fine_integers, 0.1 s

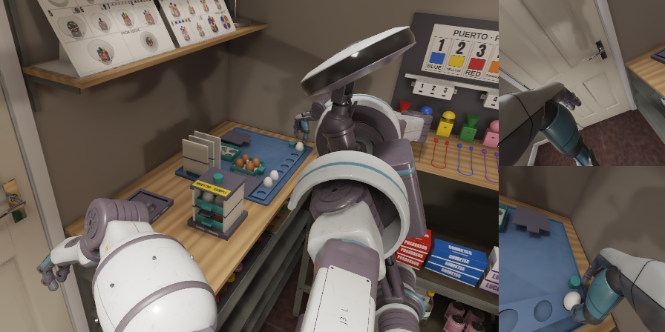R 314 -927 89, 0 -1 -100, 66 -75 1, 32, tips 22 21 153, 21 94 155, 9 54 93. L 547 417 304, 1 0 -100, -100 -1 -1, 119, tips 22 14 152, 30 -130 154, 6 -130 154. Base. Camera 99 837 931, 23 -83 -51, -95 -29 5
31398,-92713,8931,29334,11018,-19,3206,2156,2142,15313,2150,9375,15498,895,5402,9267,54722,41731,30411,-22222,22088,-96,11900,2152,1356,15193,2992,-12965,15358,582,-13018,15446,0,0,0

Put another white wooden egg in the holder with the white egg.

31398,-92714,8031,29328,11018,-24,3241,2170,2151,15315,2146,9375,15497,894,5408,9285,54715,41726,30428,-22219,22086,-97,11900,2152,1356,15193,2992,-12965,15358,582,-13018,15446,-8,13,0
